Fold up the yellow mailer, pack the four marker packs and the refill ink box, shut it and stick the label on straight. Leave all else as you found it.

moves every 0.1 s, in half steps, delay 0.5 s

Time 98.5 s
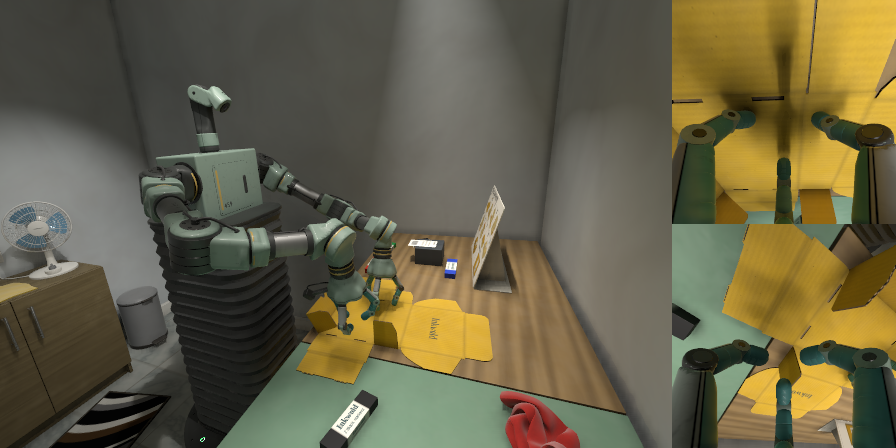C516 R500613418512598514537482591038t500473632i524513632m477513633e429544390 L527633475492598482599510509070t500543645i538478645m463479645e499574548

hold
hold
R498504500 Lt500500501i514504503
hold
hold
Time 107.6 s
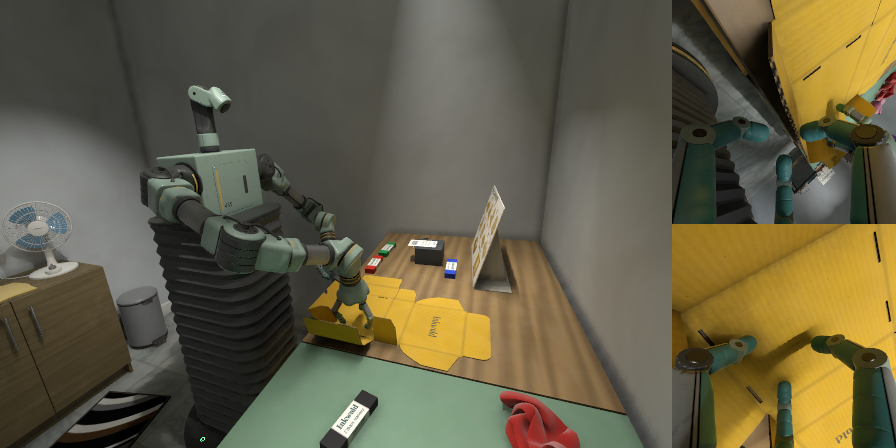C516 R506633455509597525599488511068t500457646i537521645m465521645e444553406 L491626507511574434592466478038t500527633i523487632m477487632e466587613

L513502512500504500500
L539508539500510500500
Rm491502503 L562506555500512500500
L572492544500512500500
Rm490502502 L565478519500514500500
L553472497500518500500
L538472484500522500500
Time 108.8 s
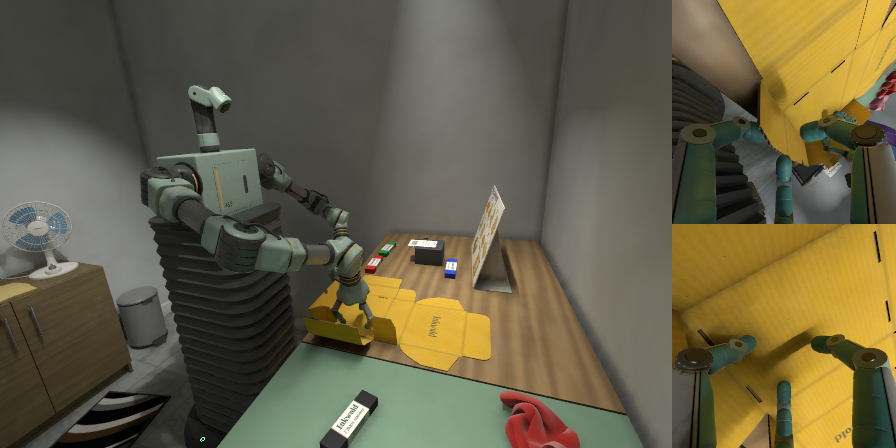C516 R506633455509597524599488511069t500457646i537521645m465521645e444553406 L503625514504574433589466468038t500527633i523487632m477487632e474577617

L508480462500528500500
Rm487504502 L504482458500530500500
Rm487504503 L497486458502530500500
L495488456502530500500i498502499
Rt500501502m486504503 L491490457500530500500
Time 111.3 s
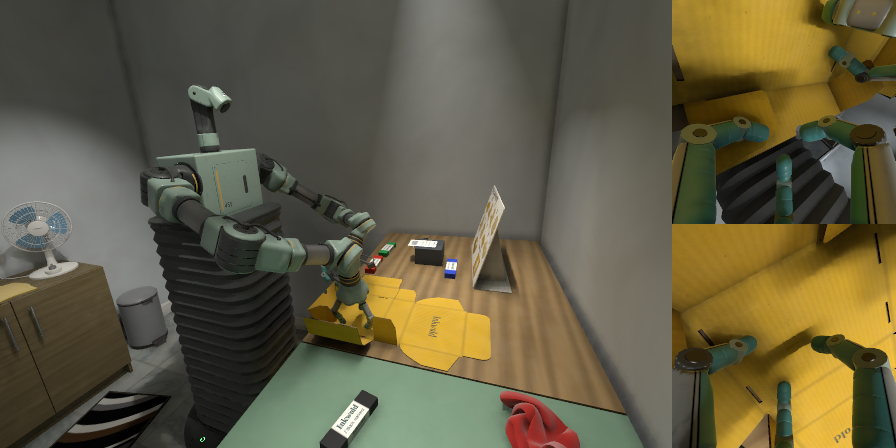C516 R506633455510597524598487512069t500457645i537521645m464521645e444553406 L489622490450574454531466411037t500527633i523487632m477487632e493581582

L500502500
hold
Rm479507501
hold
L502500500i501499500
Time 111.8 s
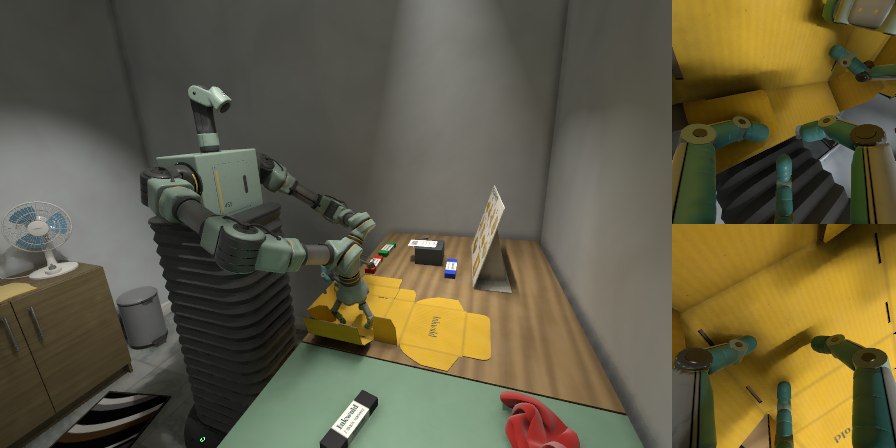C516 R506633455510597524598487512069t500457645i537521645m464521645e444553406 L489622490450574454531466411037t500527633i523487633m477487632e493581582

hold
Rm478507502
L504496499502500500500
L525470501507496494500
L554438503514490487500i501500500
Rm477507502 L588422510516484480500
Rt500500502 L613424515520482478500i500501500
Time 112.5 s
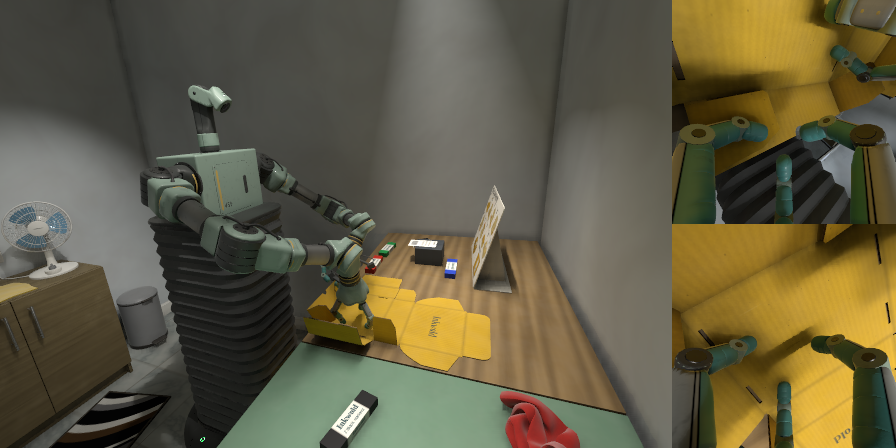C516 R506633455509597524598487512069t500457645i537521645m464521645e444553406 L489623490450574454531466411038t500527633i524486633m477487632e493581582

Rm477508502 L630444518520480478500i499501500
Rt500500501 L641460520520478478500
L647480519519478476500i499500500
Rt500499501m476508501 L648496516519478476500
L646514513519478476500
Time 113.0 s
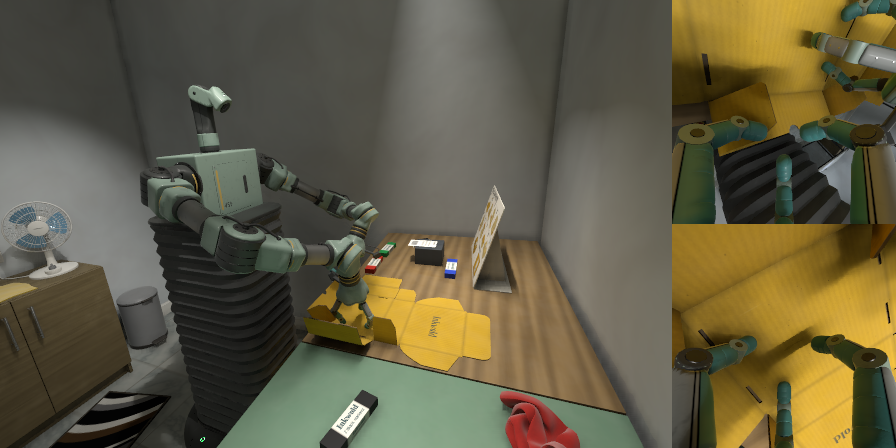C516 R506633455510597524598487512069t500457645i537521645m464521645e444553406 L500613492460581457534470411039t500527633i525486633m477487632e499572582

L643530511518478476500
L632556507517478474500
Rm475508501 L619580504517478474500
L600604498517476472500
Rm475509501 L585616495515478472500
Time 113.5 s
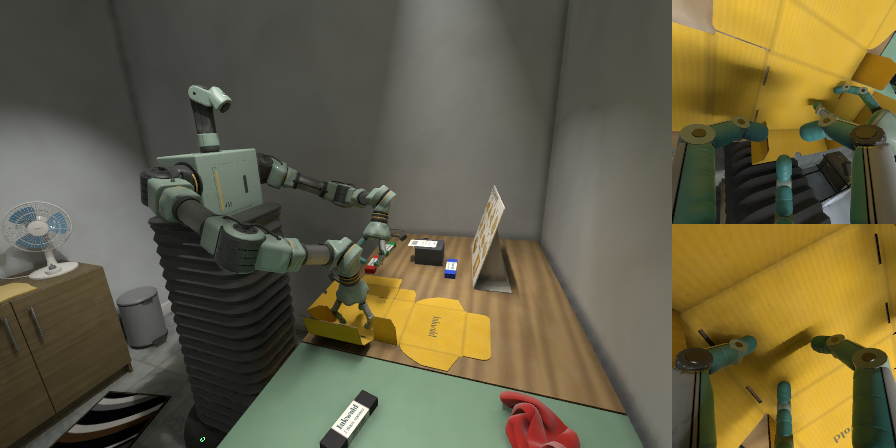C516 R506633455510597524598487512069t500457646i537521645m464521645e444553406 L529610496479591464543476413038t500527633i523486633m477487632e505562576

L558594494512484479500
Rt500499501 L532558495507490486500
Rm474509501
hold
hold
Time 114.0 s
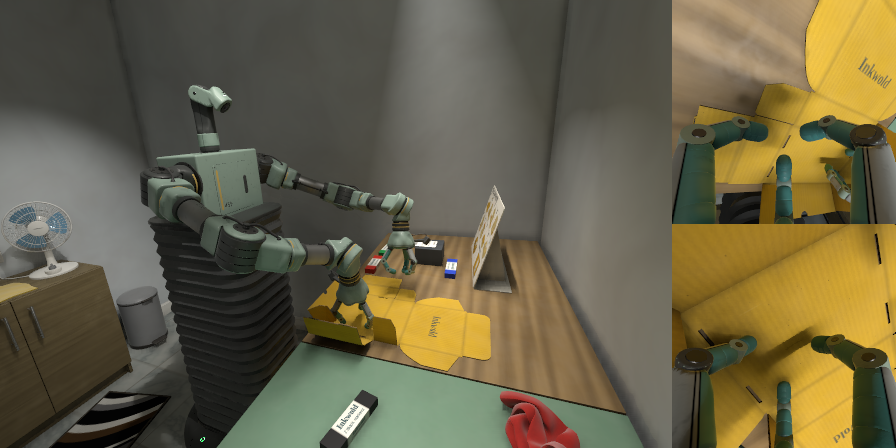C516 R506633455510597524598487512069t500457646i537521645m464521645e444553406 L552624497499596473552478418038t500527633i523486633m477487632e505565564

Rm474510500
L500502500
R491532498m473510500 L502512500
R487532499 L502524500
L502534498500498500500
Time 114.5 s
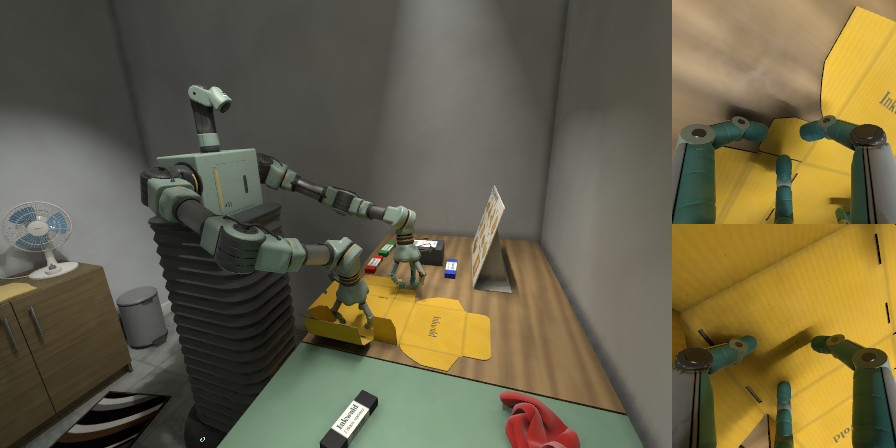C516 R506633455510597524598487512069t500457645i537521645m464521645e444553406 L556632497505597476555477419038t500527633i523486633m477487632e504567560

R487530499 L502536498
L500526500
Rt500497501 L500514500
Rt500496501m474507500 L494506493
Rt500495501 L491506486
Rm475506501 L487504478
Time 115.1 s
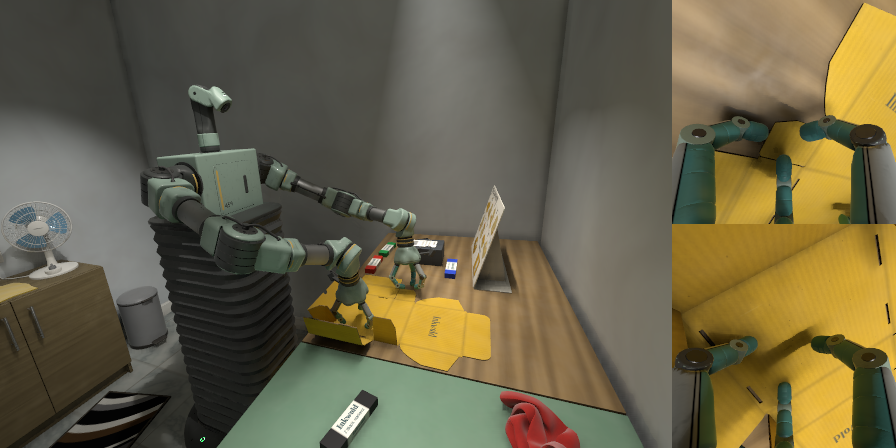C516 R506633455510597524598487513069t500458645i537521645m463522645e444553406 L557635497505597476555477419038t500527633i523486633m477487632e504568559

Rt500494502m475505501 L486504472m499499501
L489504478i501499502
R491530498t500494502
Rt500493502m476505501 L494498489m498500501
Rm476504501 L494492491
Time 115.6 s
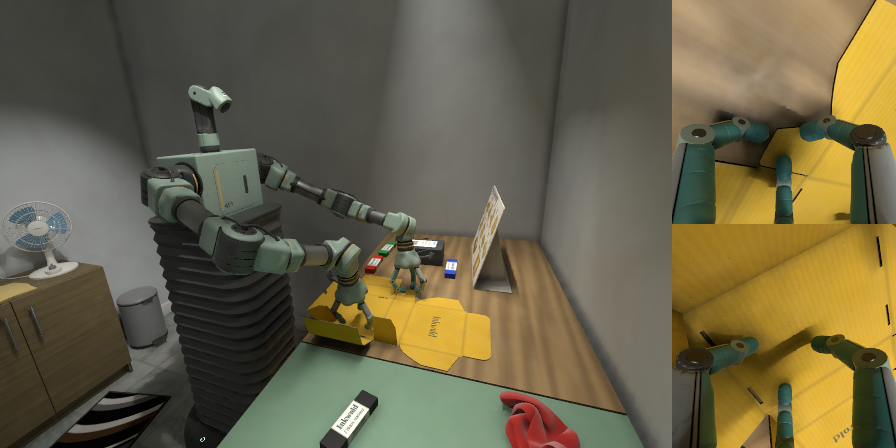C516 R505633455511596524598486513070t500459645i537521645m462524645e443553405 L557637496506597476555477420037t500527633i523487632m478487632e503570558

Rt500493502m477504501 L494482491
L496474491i497502501m501500500
L496464489i495503500m501500500
Rm478504501 L493458487i494504498
Rt500493502 L490452480i493504497
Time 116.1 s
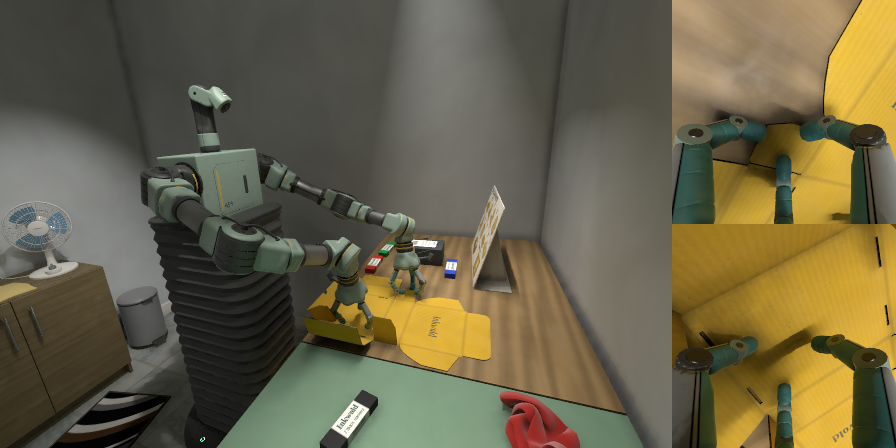C516 R505633456511596524598486513070t500459645i537521645m461523645e443553405 L556637494506597477555477420040t500527633i525485632m477486633e503570556

L486450470i493505496
Rm479504502 L480448461i492505496
L476450452i491505495
Rm480504502 L472456443i490506495
Rt500493501 L468468435i490505496
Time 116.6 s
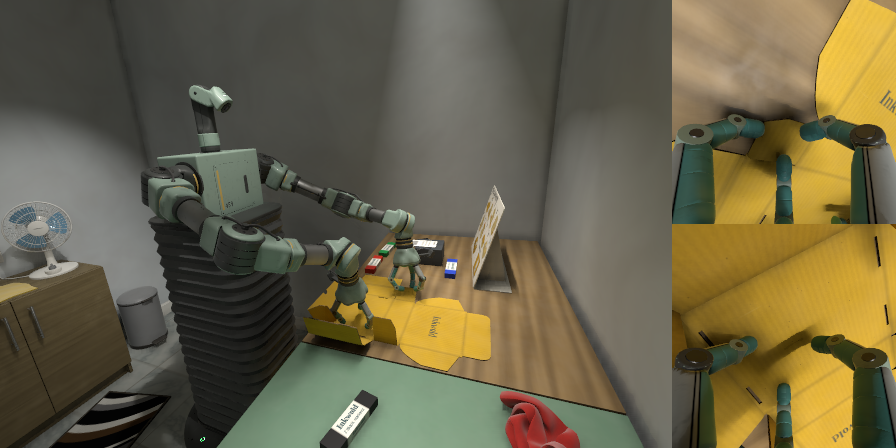C516 R506633456511596524598486513070t500458645i537521645m461522645e443553405 L555632493506597477555477420041t500527633i527484636m477487633e504567558

L465488430i491504498
Rm481504501 L467510429
L467524431i499499504
L468532433i504496507
Rm481503501 L469538437i507495507
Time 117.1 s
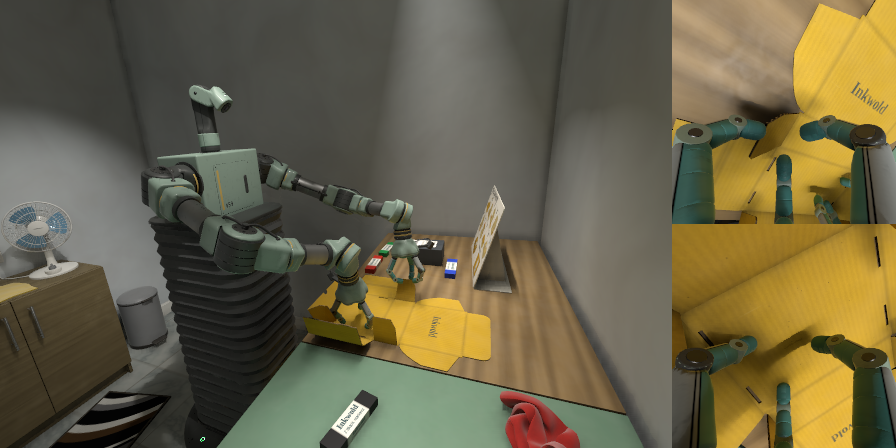C516 R506633456511596524598486513070t500458646i537521645m461522646e443553405 L553623488507597477556477420039t500527633i525486631m477487633e506564556

Rm482503501 L471536441i506496504
Rt500494501 L473542448i506496503
L477546456
L483546467i504498501
Rm483503501 L489542476
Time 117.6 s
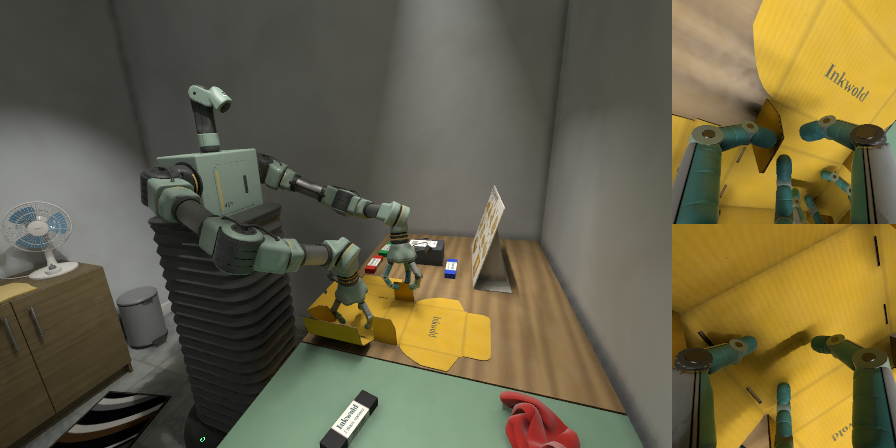C516 R506633456511596524598485512070t500458645i537521645m461522646e443553405 L547623475506597477555477420033t500527633i516490630m477487633e504565547

Rm483503502 L497512496
L507478515i500500499
Rm484503502 L518452537
L525446550t500496500i496502499m503502500
L522458549502500500500t500495500i495503499m505503500
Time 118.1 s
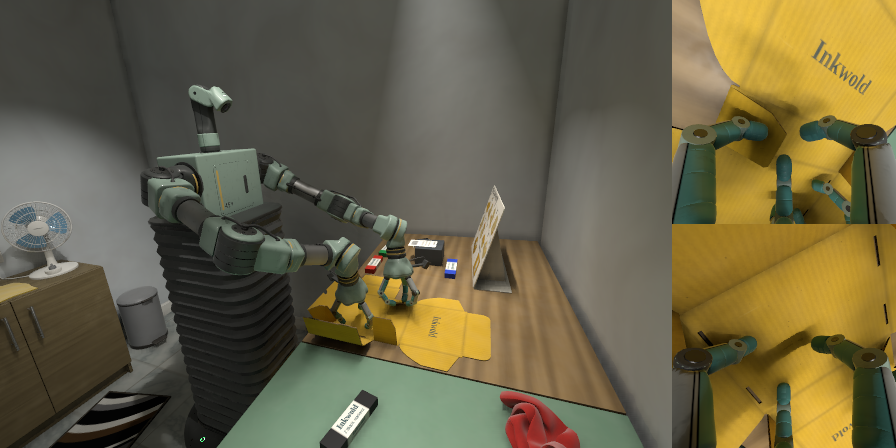C516 R506633456511596524598485512070t500457645i537521645m461522645e443553405 L542632465506597476555477420039t500527633i525485634m477487633e500568536

Rt500494502 L518476537506500499500
Rm485502502 L513490526507498496500t500497500i495503500m505503500
L512498520511498496500t500497500i496503500m505503500
L512500520511498496500t500497500i496503500m505503500
L513500522511498496500t500497500i496503500m505503500
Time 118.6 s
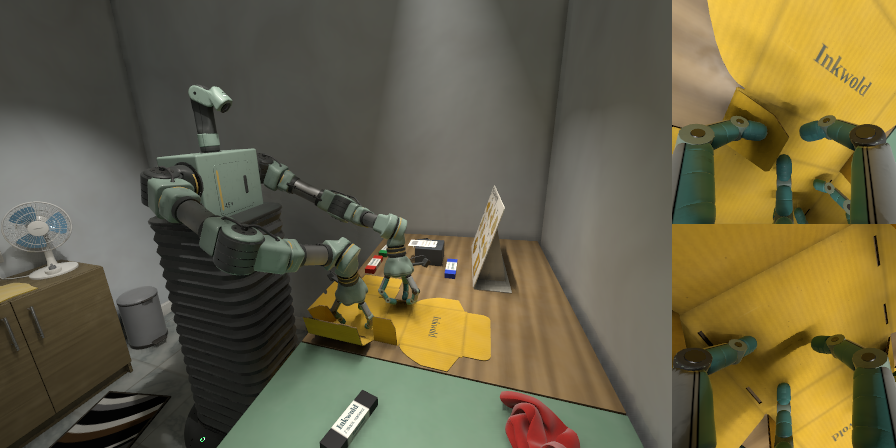C516 R506633456511596524598485512070t500458645i537521645m461522645e443553405 L544628469506597476555477420036t500525633i523486633m478487633e503566543

Rm486502502 L511502522511498496500t500496500i495503500m505503500
L511502522511498496500t500496500i495502500m505503500
Rm486501502 L510502520511498496500t500496500i495502500m505503500
L510500520511498496500t500495500i495503500m505503500
Rm487501502 L510500520511498496500t500495500i495503500m505503500
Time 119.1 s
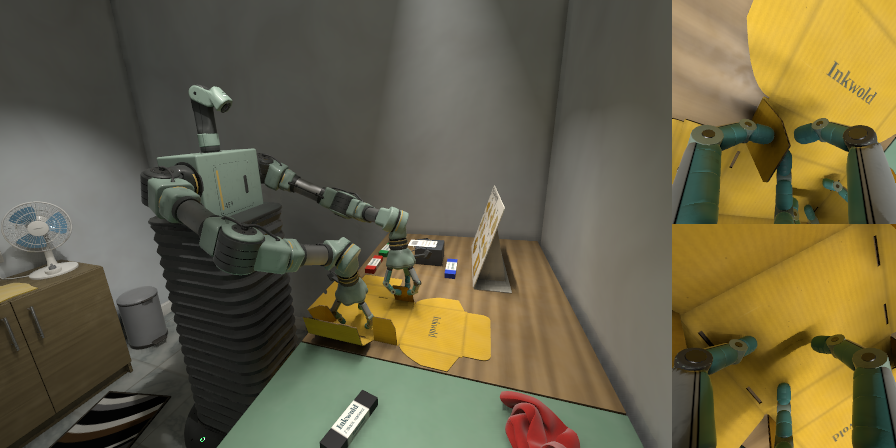C516 R506633455511596524598486512070t500458645i537521645m461522645e443553405 L547626475509598482556480419021t500520633i517490633m485492633e504565544

L510500518509498494500t500495499i500501499m501500499
L509500514507498496500t500495500
Lt500495500i501500499
Rm488501502 L502500502502500500500t500495500
Lt500499498i496502498m503502498
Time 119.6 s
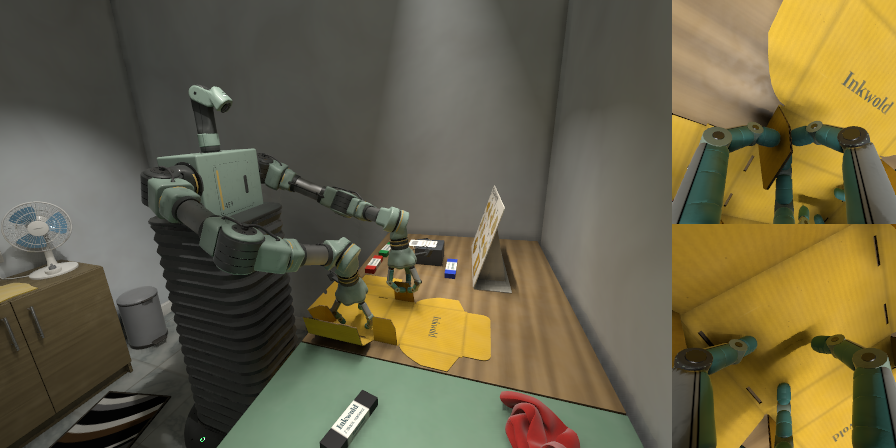C516 R506633455511596524598486512070t500458645i537521645m461522645e443553405 L549627479511599488556484419008t500514633i511493633m492495633e504564544

Rm488500502 Lt500496496i491506494m508505494
Lt500493493i486508490m512508490
Rm489500502 Lt500491493i486508489m513507489
hold
Lt500491493i487508490m513506490
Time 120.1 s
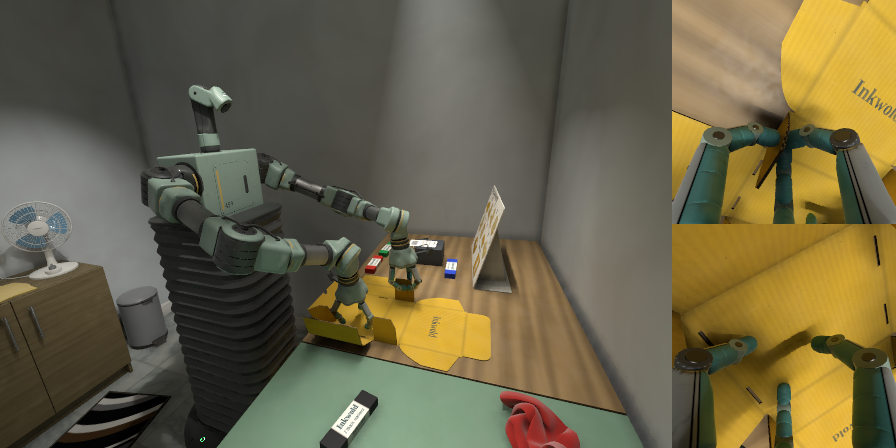C516 R506633455511596524598486512070t500458645i537521645m461522645e443553405 L551627482514599493557486419004t500507633i511493633m492495633e504564544

hold
Rm490500502 L498496502t500489492i485509488m514507488
L495492505499500496500t500486488i480512482m519510482
Rt500495502 L487486507496500491500t500485488i480512481m520510481
Rm490499503 L480482510495500485500
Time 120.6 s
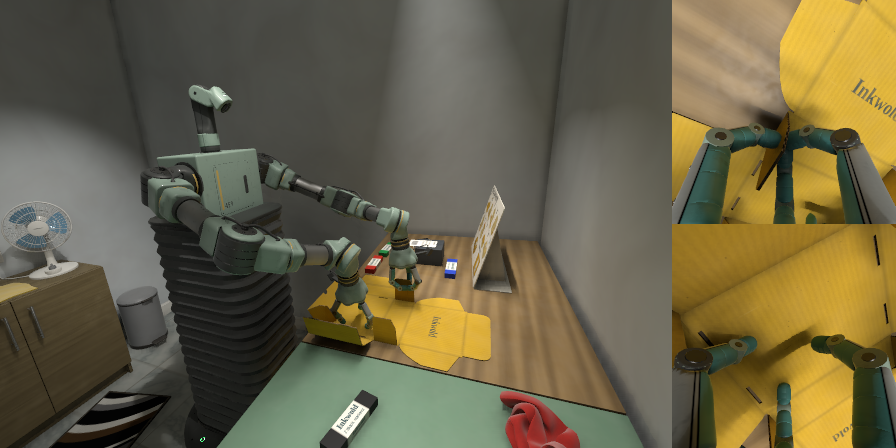C516 R506633455511596524598486512070t500458645i537521645m462522645e443553405 L551627481513599493556486419001t500508632i510494632m494498632e504564544

L472480514492500483500
L465480517492500481500
Rt500495501m490499502 L459482521492500479500
L457482519492500479500i480513481
L453486520490500480500t500485487
Rt500497501 L453490518489500478500
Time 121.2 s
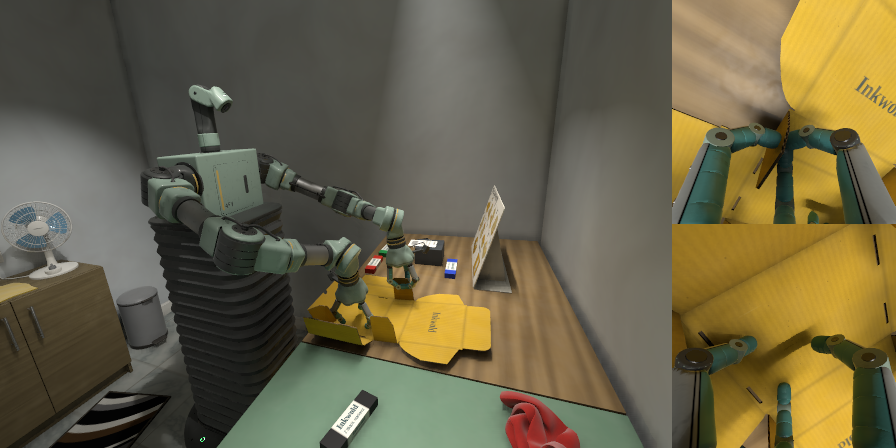C516 R506633455511596524598486511070t500457646i537521645m462522646e443553405 L549625482520598490555481419000t500507632i509494632m495498632e505565551

Rt500498501m486499501 L451496518489500478500
Rt500499501 L451506518489500478500
Rt500500501m484499501 L450514516490500480500
Rt500501501 L450524514490502480500
Rt500502502m484499502 L452534514490502482500
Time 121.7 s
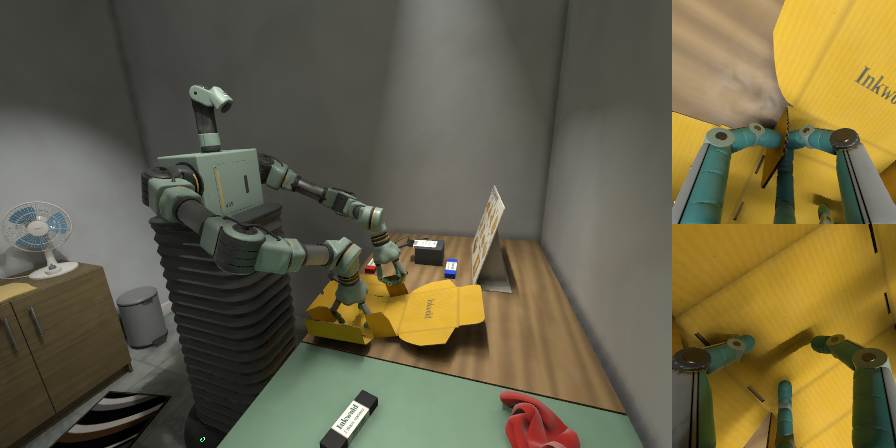C516 R506633456510596525598487512070t500455645i537521645m465522646e443553405 L542623487534593484552468421000t500507632i510494633m495499632e503569563

L454544514490502484500i479510481
Rt500502501 L458552515493502487500i478510482
Rt500502501m484499501 L464554512496502491500
Rt500502501 L469554510497502495500i477507484
Rt500502501m484498501 L479556506500502498500
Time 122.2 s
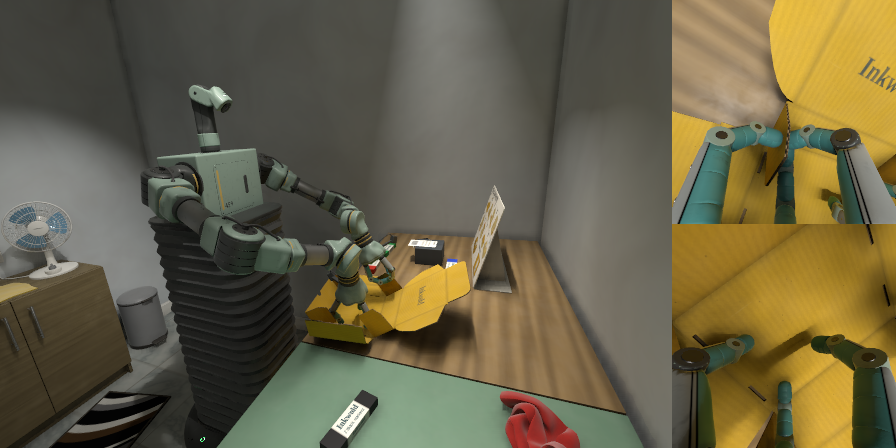C516 R505633455510596525598487512070t500454645i537521645m465522645e444553405 L535622490547585478546455424001t500508632i511496632m495500632e500573571

Rt500502501m484498501 L487556505t500483488
Rt500502501 L492552502
Rm484497501
hold
Rt500503500
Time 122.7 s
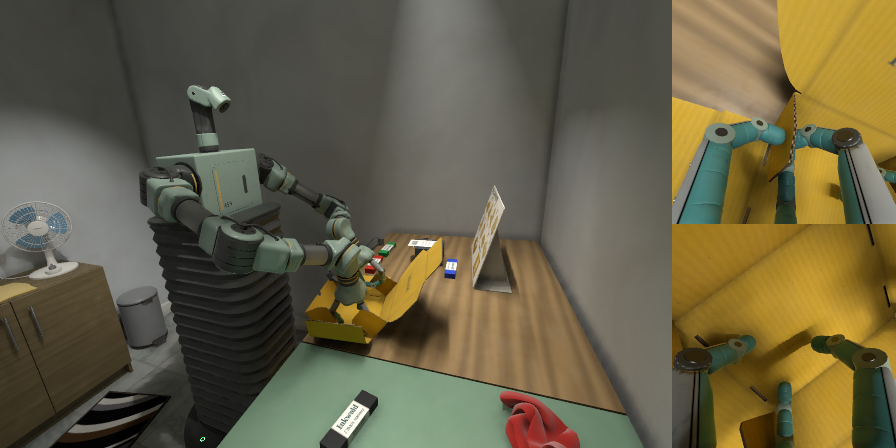C516 R505633455510596525598487513070t500456646i537521645m463523645e444553406 L529626492557578473541445427002t500509632i513500630m495500632e494580577

hold
hold
hold
R495502497t500504501m484496501 L496524501
R496472499504504499500 L496524501
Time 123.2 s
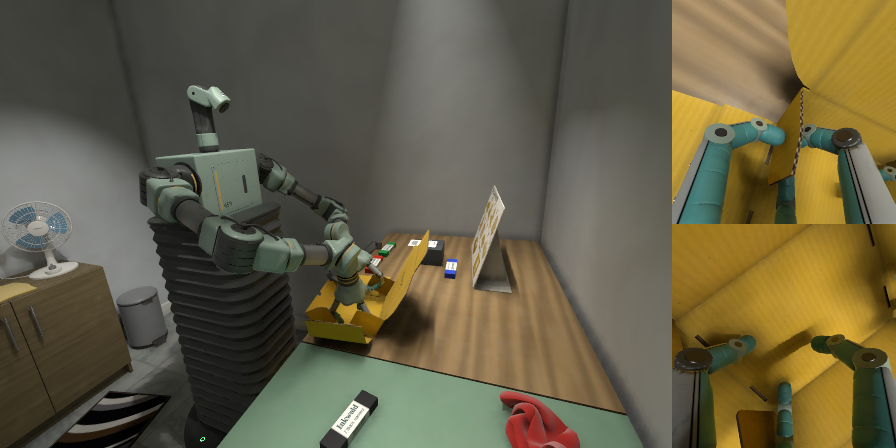C516 R505633455510596525598487513070t500456646i537521645m463522645e444553406 L529629492557578473540445427002t500509632i513499630m495500632e493581577

R493444504507514493500
R489418508509526486500t500499500m489498501
R487402517512536481500m506502500e469444449 L493520504
R484400522514540479500t500498499m513502499e470450455
R486400521514540481500m513502499
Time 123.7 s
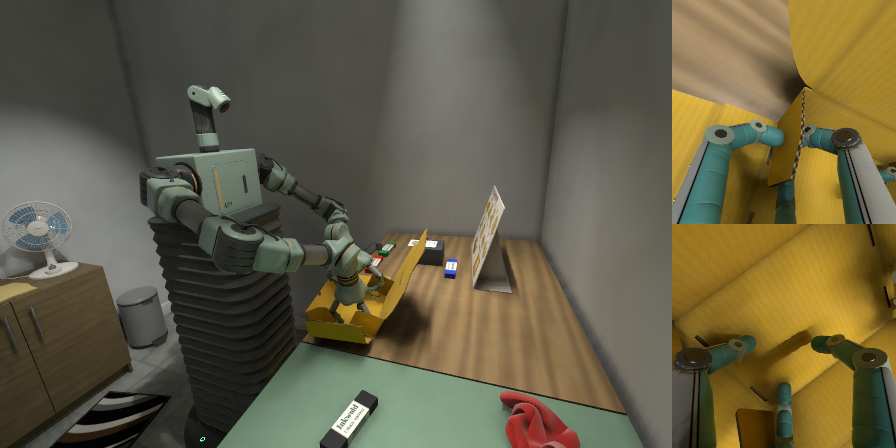C516 R505633456510596525598487513070t500458646i537521645m461522645e444553406 L529630492557578473541445427001t500508632i512497631m495500632e493582577

R486402523516540480500m508501499
R490404522518540480500
R494406522520540479500
R504406520520540479500
R516408519522538479500
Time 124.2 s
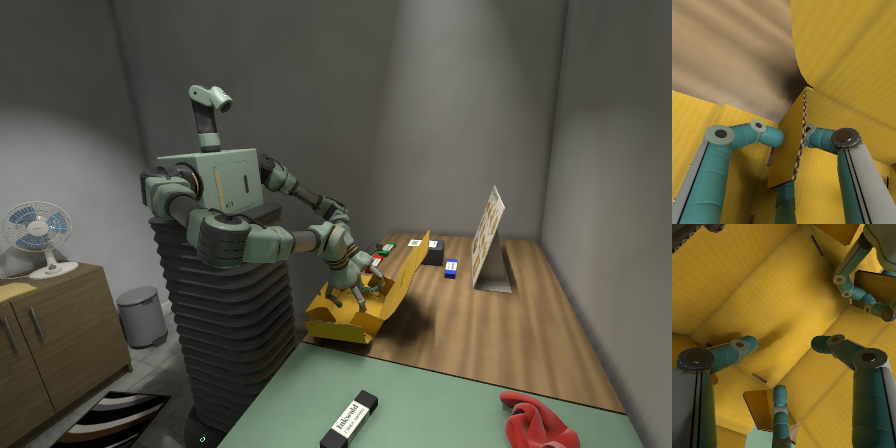C516 R503615458526593527597476490071t500458645i537521645m459521646e438544396 L529630492557578473541445427001t500508632i511497631m495500632e493582578

R530412518523538481500
R541416518525536481500
R549418519525536481500
R552426516525532481500
R560450504519524484500
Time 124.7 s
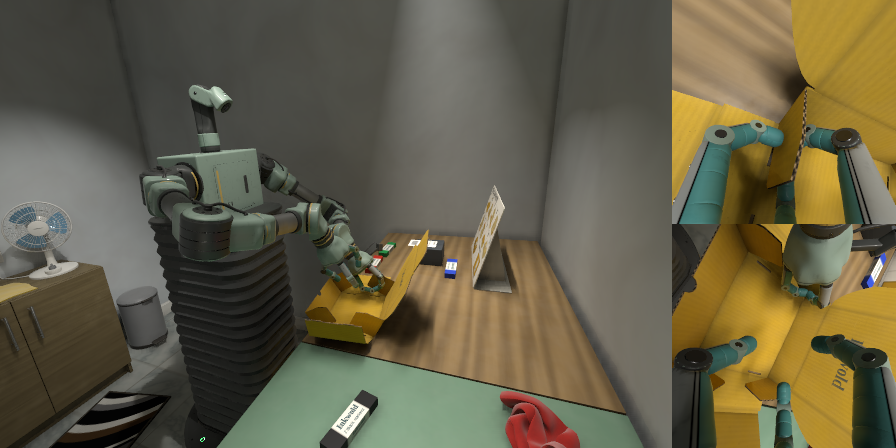C516 R504597462546584529586466461070t500458645i537521645m462521645e433538391 L529630492557578473540445427001t500508632i511497631m495500632e493582578

R567476490
R572496481
R575508476
R575510476
R569510478498498498500
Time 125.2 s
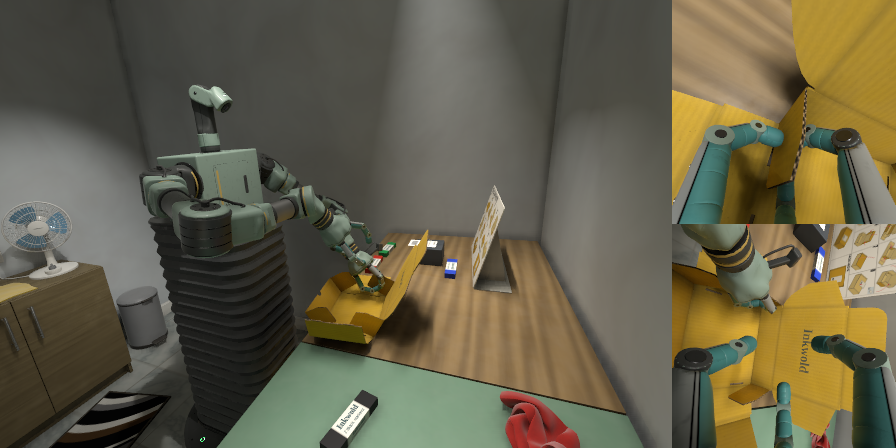C516 R513582465562573529570465438070t500458645i537521645m462521645e435537392 L529630492557578473540445427001t500508632i511497631m495500632e493582578

R536504488487490497500
R498496500476480495500
R468490511466474493500
R452488516462470494500
R448490517460468494500
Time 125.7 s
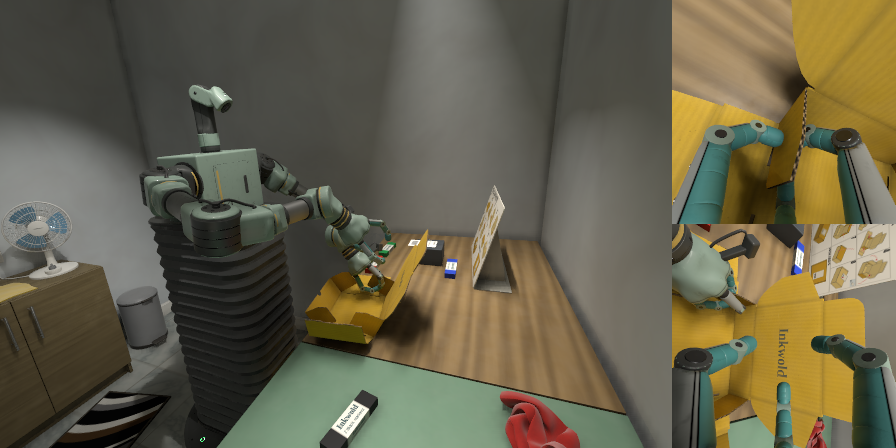C516 R528582461564571529568465436070t500458645i537521645m462521645e439539396 L529630492557578473540445427001t500508632i512497631m495500632e493582578

R446494517460466494500e502464498
R446500515460466496500
R446502515460464496500
R448508513460464496500
R449514512460464496500
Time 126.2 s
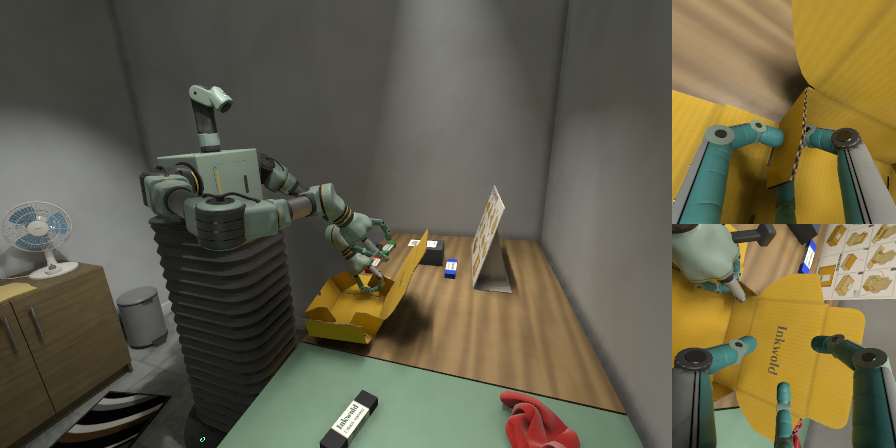C516 R524581462563574525575451456070t500458645i537521645m462521645e440535396 L529630492557578473540445427001t500508632i512497631m495500632e493582578

R451520510461464498500
R451524510461464498500
R453528508461464500500
R453528508463464499500
R455528507463464499500
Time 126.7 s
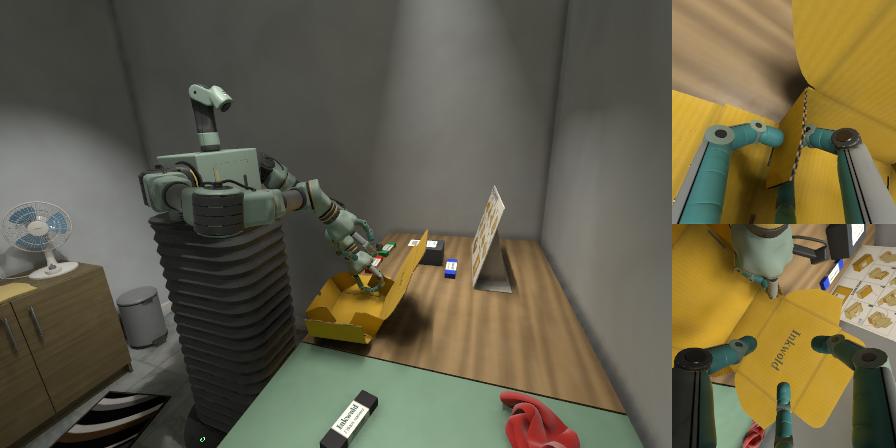C516 R514583465561577519580440489070t500458645i537521645m462521645e440529396 L529630492557578473540445427001t500508632i512497631m495500632e493581578

R455528507463462499500
R455530507464462501500
R455530507464462501500
R455530507464462503500
R455530507464462503500
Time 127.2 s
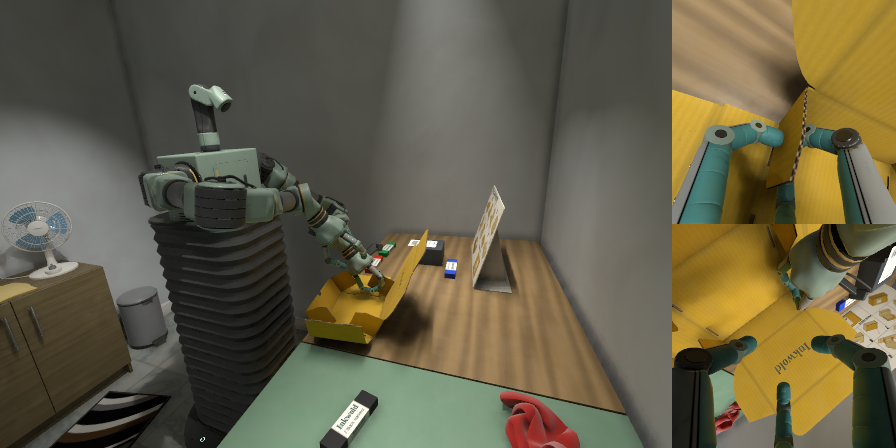C516 R505588466558581513577441524070t500458645i537521645m462521645e441527397 L529630492557578473540445427001t500508632i512497631m495500632e493581578

R454528505464462503500
R455528507464460503500
R455528507464460505500
R456530505464460505500
R457532507467460507500
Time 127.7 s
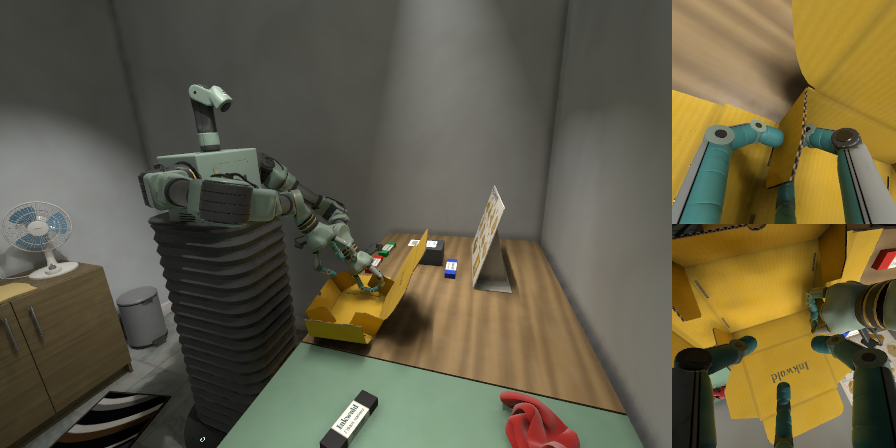C516 R497594468555583508568450554070t500458645i537521645m462521645e443526399 L529630492557578473540445427001t500508632i512497631m495500632e493581578

R458536507467460507500
R462540506467460507500
R468542505467460507500
R474546503467460509500
R480548502467460509500
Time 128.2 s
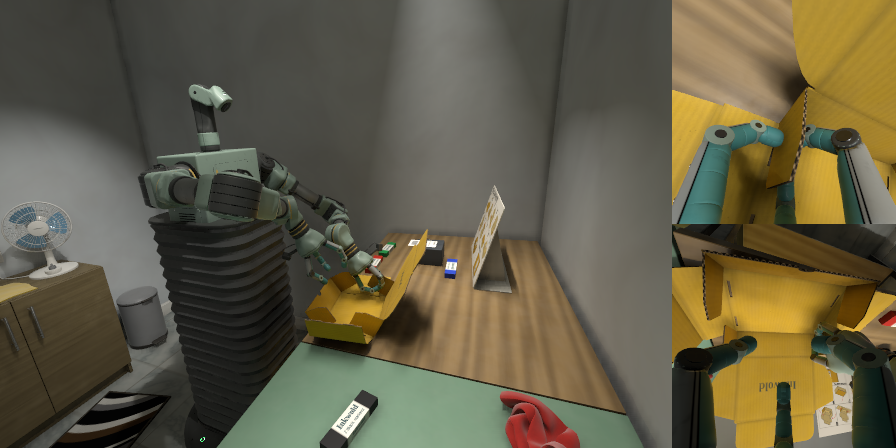C516 R488600468551586502551468580070t500458645i537521645m462521645e447525403 L529630492557578473540445427001t500508632i512497631m495500632e493581578

R486550503469460508500
R492552502469458510500
R496552501469458510500
R498554500470458512500e524510538
R500554500470460512500e525512542
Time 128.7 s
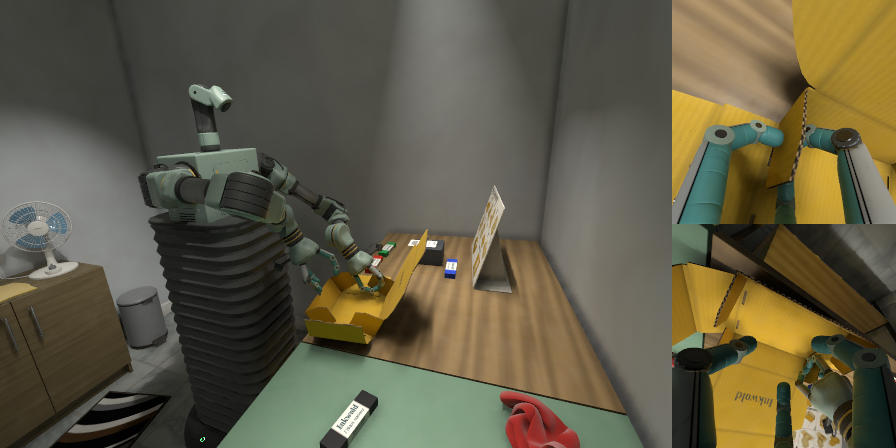C516 R482608469547588495528490595070t500458645i537521645m462521645e451526408 L529630492557578473540445427001t500508632i512497631m495500632e493581578

R504548499471460510500e517524531
R514524497479472508500e504524509
R525498491e494512493
R534476487
R538470484498498500500
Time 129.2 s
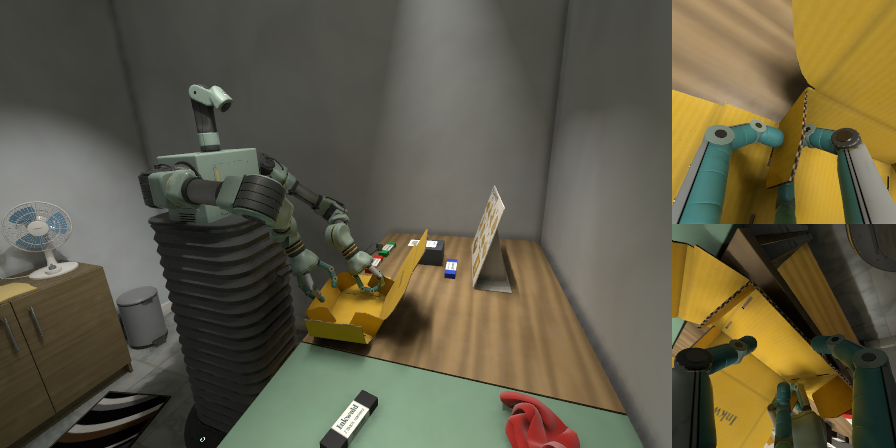C516 R481619469543590490500511599070t500458645i537521645m462521645e456529415 L529630492557578473540445427001t500508632i512497631m495500632e493581578

R545472482
R548476484502500500500t500495501i503501501m497502501
R525476493510512498500t500492501i507504501m494504501
R492474500518524496500i507504501m494504501
R462472504525534495500i504503501
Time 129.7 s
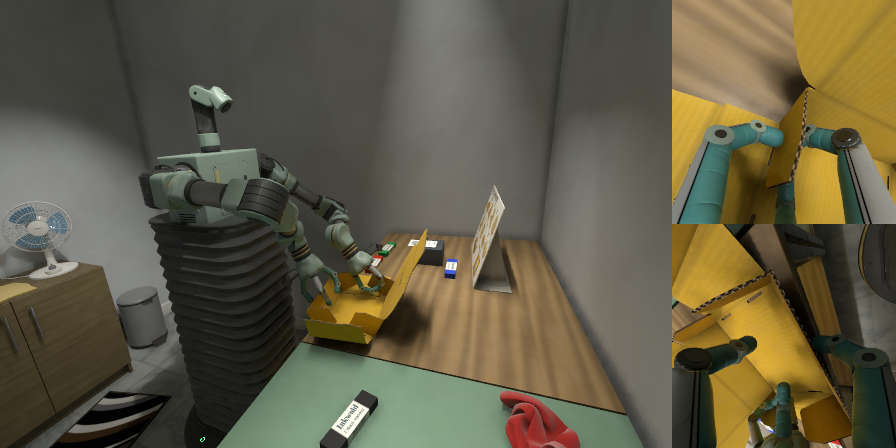C516 R485621468541590486485522596070t500458645i538522645m462521645e457530417 L529630492557578473540445427001t500508632i512497631m495500632e493582578

R449470500529538494500i501501500
R450472484530540496500i499499500
R455474469530540496500i498499500
R462476455530540498500
R467478450530540498500
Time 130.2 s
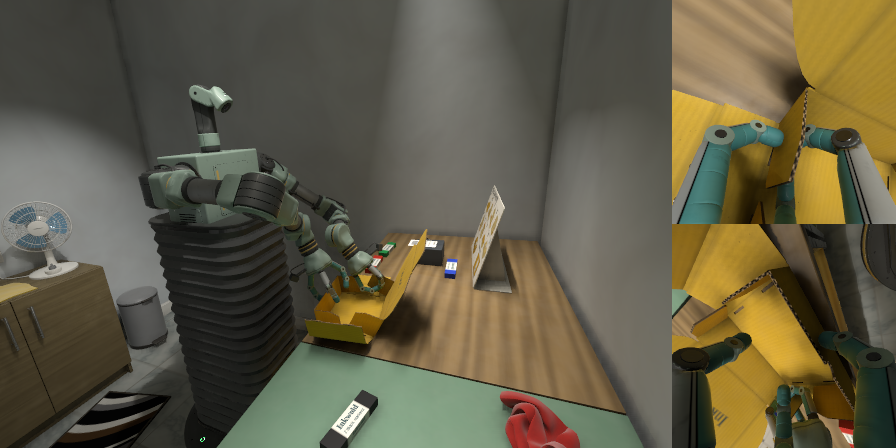C516 R488616467541590488494516599086t500450646i546527647m457525646e455527414 L529630492557578473540445427001t500508632i512497631m495500632e493582578

R470480445530540498500
R470480445531540500500
R472480443531540500500
R472478443531540500500
R472480443531540500500
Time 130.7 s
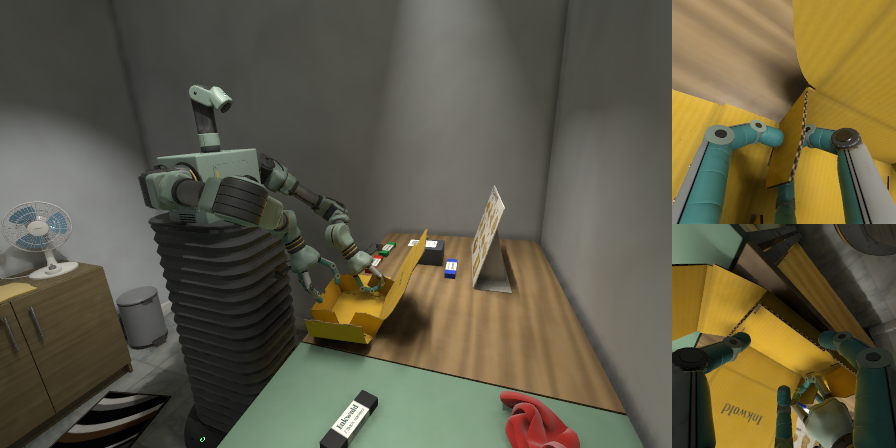C516 R481612462541591495518497598086t500450646i545526647m456525647e448528405 L529630492557578473540445427001t500508632i512497631m495500632e493582578

R472480444531540502500
R474482442529540504500
R477484446529538504500
R484488460521528502500
R489492478
